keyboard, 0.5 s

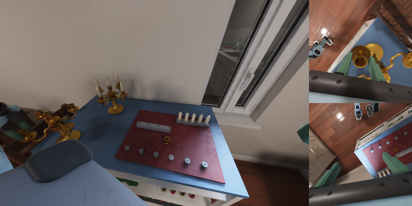R 249 106 51, 0 100 0, -86 0 50, 110. L -599 390 298, 2 100 3, -28 -2 96, 42. Base. Head 30 36. Camera 586, 0 59 81, 100 0 0

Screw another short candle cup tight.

L> k1 q57 l2
